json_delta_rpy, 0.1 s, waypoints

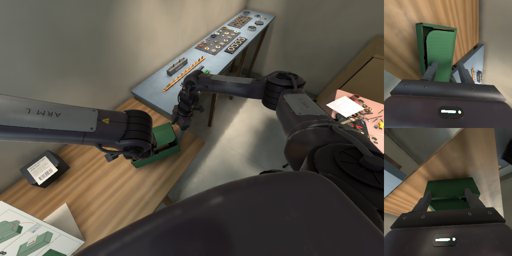R 528 -126 82, 0 36 -93, -100 0 0, 84. L 459 27 201, 61 1 -79, 79 0 61, 52. Base. Camera 120 -30 695, 52 -23 -82, -41 -91 0

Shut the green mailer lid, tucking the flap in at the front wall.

{"right": {"position": {"x": -0.9, "y": -0.1, "z": -4.5}, "rotation": {"roll": -0.4, "pitch": 0.2, "yaw": 0.2}}, "left": {"position": {"x": 6.9, "y": -27.7, "z": -9.2}, "rotation": {"roll": -0.3, "pitch": 4.9, "yaw": -0.4}}, "base": {"forward": 0.3, "left": 0.2, "turn_left": 0.0}}
